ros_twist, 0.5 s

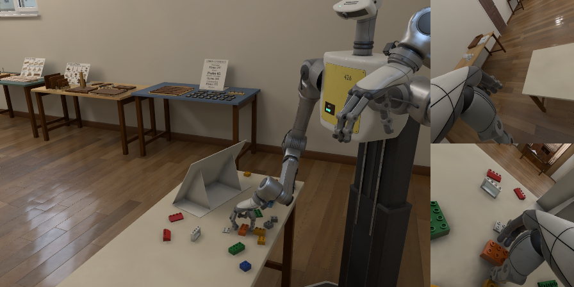R 407 -198 23, 0 0 -100, 78 -62 0, 48, tips 13 19 134, 26 83 136, 7 83 136, -11 44 71. L 403 451 666, 0 0 -100, -100 0 0, 104, tips 9 10 133, 25 -112 135, 6 -113 135, -11 -113 131. Base. Camera 940 1059 917, -29 -89 -34, -95 32 -2

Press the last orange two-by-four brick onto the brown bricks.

right_twist: {linear: {x: 0.000, y: 0.000, z: 0.000}, angular: {x: 0.00, y: 0.00, z: 0.00}}
right_gripper: {position: 0.028}
right_thumb: {thumb_x: 0.004, thumb_y: 0.021, thumb_z: 0.000}
right_index: {index_x: 0.000, index_y: -0.023, index_z: 0.000}
right_middle: {middle_x: 0.000, middle_y: -0.023, middle_z: 0.000}
right_ring: {ring_x: 0.000, ring_y: 0.000, ring_z: 0.000}
left_twist: {linear: {x: 0.000, y: 0.000, z: 0.000}, angular: {x: 0.00, y: 0.00, z: 0.00}}
left_gripper: {position: 0.104}
left_thumb: {thumb_x: 0.000, thumb_y: 0.000, thumb_z: 0.000}
left_index: {index_x: 0.000, index_y: 0.000, index_z: 0.000}
left_middle: {middle_x: 0.000, middle_y: 0.000, middle_z: 0.000}
left_ring: {ring_x: 0.000, ring_y: 0.000, ring_z: 0.000}
cmd_vel: {linear: {x: 0.000, y: 0.000}, angular: {z: 0.000}}
